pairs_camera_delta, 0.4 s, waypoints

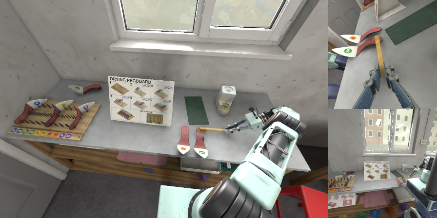R 406 134 849, -82 41 40, 10 -59 80, 13. Base. Head 6 49. Camera 762, 0 -66 -75

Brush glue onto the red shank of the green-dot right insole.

position x=-34 y=-4 z=+0 rotation rx=+0.0 ry=+0.0 rz=+0.1 grip=-4 | base forward=+0 left=+0 turn_left=+0.0 | head pan=-0.2 tilt=-0.1
